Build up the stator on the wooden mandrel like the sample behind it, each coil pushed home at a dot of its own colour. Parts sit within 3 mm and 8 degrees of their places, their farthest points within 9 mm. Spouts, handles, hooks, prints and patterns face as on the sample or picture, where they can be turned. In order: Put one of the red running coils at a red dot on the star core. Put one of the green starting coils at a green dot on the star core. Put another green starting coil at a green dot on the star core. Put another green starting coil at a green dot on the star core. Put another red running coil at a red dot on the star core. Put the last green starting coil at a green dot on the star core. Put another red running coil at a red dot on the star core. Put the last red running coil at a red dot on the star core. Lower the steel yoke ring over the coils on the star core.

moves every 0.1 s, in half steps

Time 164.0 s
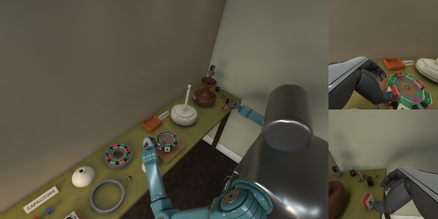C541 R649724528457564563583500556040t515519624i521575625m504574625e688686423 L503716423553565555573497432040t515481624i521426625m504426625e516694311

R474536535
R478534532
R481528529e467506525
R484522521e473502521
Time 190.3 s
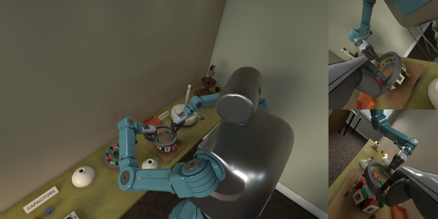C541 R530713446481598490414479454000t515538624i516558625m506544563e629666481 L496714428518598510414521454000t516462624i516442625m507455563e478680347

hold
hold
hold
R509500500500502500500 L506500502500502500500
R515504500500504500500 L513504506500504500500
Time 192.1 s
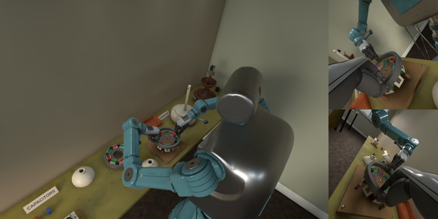C541 R537720447481598491411479459000t515538624i516558625m506544563e635666479 L501720431518598509411520458000t516462624i516442625m507455563e481682350

R502518501 L500518500
R501518498 L500518500
R500516500 L500518500
R500516500 L501518498
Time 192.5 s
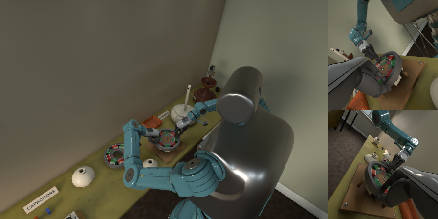C541 R537723447481598491411479459000t515538624i516558625m506545562e635668479 L501723431518598509411521459000t516462624i516442625m507455563e482683351

R500524500 L501524498
R500528500 L500528500
R503530499 L501532498
R503526499 L501528498
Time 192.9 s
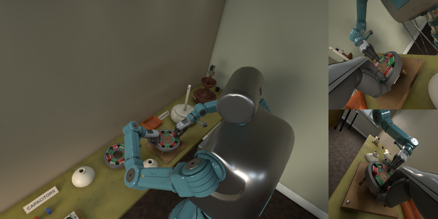C541 R537726447480598491411478459000t515538623i516558625m506545562e635669478 L501726431519598510411521458000t516462624i516442625m507455563e483684351

R501524498 L501524498
hold
hold
R502510501500500500500t503519493i503481492 L498510499500500500500t503481492i504520491
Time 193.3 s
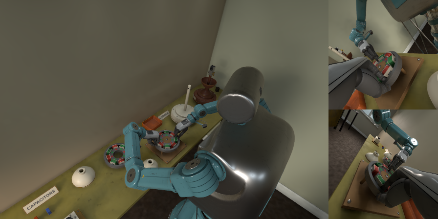C541 R537728447480598491411478460000t515538623i516557625m506545562e635670478 L501728431519598510411521458000t516462624i516442625m507455563e484685351

R502502501t501507498i501493498 L498502499t501494498i501507498
R504502502t500499500i500501500 L496502498500498500500t499501500i499500500
R504502502t500499500i500501500 L498502495t498501500i496499500
R504498502t500498500i500501500 L497498497t499502500i499499499
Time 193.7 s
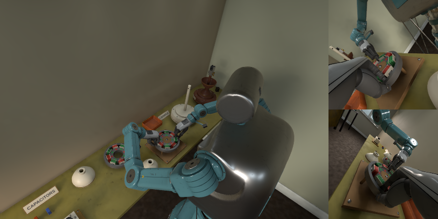C541 R537727447480598491411478459001t515537624i516560626m506545562e636669478 L501727431519598510412521458001t516463624i516440626m507455563e484685350

R502492501t500497500i500501500 L498492499t500503500i499499499
R500482500i500500499 L498482499
R500474500 L498474499
R502470501 L498470499
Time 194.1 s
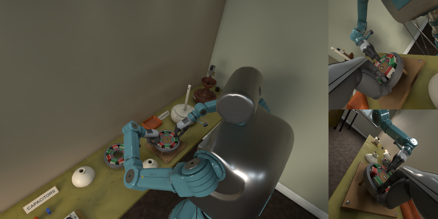C541 R537724447480598491411478460004t515534624i516561625m506545562e636668478 L500724431518598510412521458004t516466624i515438625m507455563e483684350

R504466502t500498500m500499503 L496466498t500502500m500501503
R510460507m500499504 L491460496t499502500m500502504
R515456506i500501501m500499508 L488456493m500501507
R513462506t500499501 L488462493i500499500
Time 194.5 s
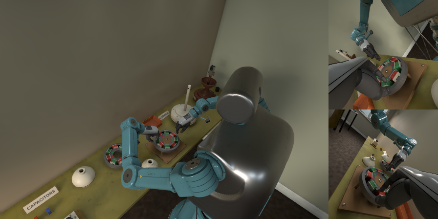C541 R539716448480598492411478460005t515532624i516562625m506544566e639664480 L499716430518598510412521458005t515468624i515438625m507457567e480682349

R509474504m500500504 L491474496m500500504
R506486502m500500502 L494486498t500501501
Rm500500502 Lm500500502
Rm500500502 Lm499500502
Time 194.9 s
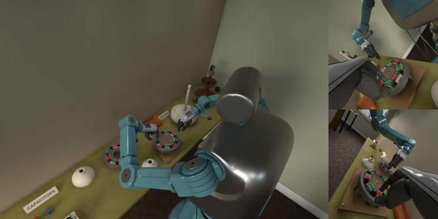C541 R541712449480598491411478459006t515532625i516562626m506543571e640662480 L497712429519598510412521458007t515469625i515437625m507457571e479680349

Rm500500502
Rm500500502 Lm500500502
R503500503t500495500i499505500m500500502 L501500494t500506500i500494501
R509498510t500490500i499510500 L502496481t500511499i500489500m500499502
R515498520t500485500i499515500 L504490460t500516500i500484500
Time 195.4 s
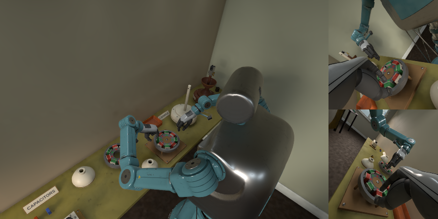C541 R541712450480598491411478459012t515528625i515566626m507544574e641661480 L497712427518598510412521458014t515473625i516433626m507457574e479681347

R525498528t500486500i500513500 L507484440
R531496533 L507480429
R534496537 L508480425e483498427
R530496532 L507484433
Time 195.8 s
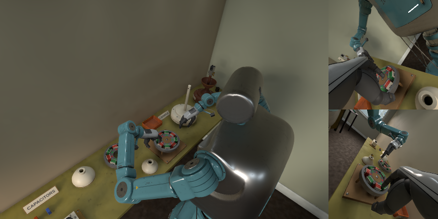C541 R547711456480598491411478459031t515515625i515579626m507544574e647656479 L499708413518598511412521458032t515485625i515421625m506456574e476682333

R523498523 L504488450
R513500514 L504492471
R506500507
L501500498
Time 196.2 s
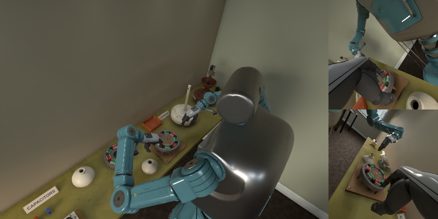C541 R551711460480598491411478459032t515514625i515579626m507544574e650653479 L500706406518598510412521458033t515486625i515420625m506456574e475681326

hold
hold
hold
hold
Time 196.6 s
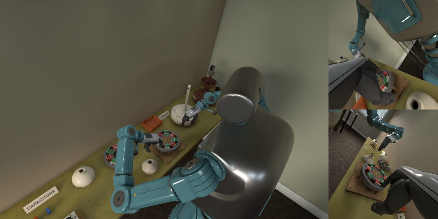C541 R551711460480598491411478459032t515514625i515579626m507544574e650653479 L500706406519598510412521458033t515486625i515420625m506456574e475681326

hold
hold
hold
